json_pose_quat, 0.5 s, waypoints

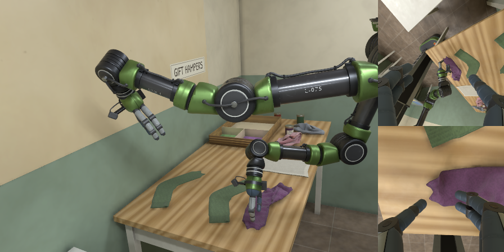R 478 86 838, 0 1 -100, 14 -99 0, 50, tips 0 -34 146, 12 33 147, -12 33 147. L 716 330 1217, -42 -21 -88, 76 -62 -21, 100, tips 0 59 145, 12 -58 147, -12 -58 147. Base. Camera 163 1040 1500, 49 -82 -29, -87 -49 -8
{"right": {"position": [0.478, 0.086, 0.838], "rotation": [0.002, -0.997, -0.072, -0.002], "gripper": 0.050, "thumb": [0.000, -0.034, 0.146], "index": [0.012, 0.033, 0.147], "middle": [-0.012, 0.033, 0.147]}, "left": {"position": [0.716, 0.330, 1.217], "rotation": [0.001, -0.866, -0.437, 0.242], "gripper": 0.100, "thumb": [0.000, 0.059, 0.145], "index": [0.012, -0.058, 0.147], "middle": [-0.012, -0.058, 0.147]}, "base": [0.000, 0.000, 0.000]}

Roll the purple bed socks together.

{"right": {"position": [0.480, 0.096, 0.798], "rotation": [-0.056, -0.995, -0.080, -0.003], "thumb": [0.000, -0.035, 0.146]}, "left": {"position": [0.716, 0.331, 1.217]}}
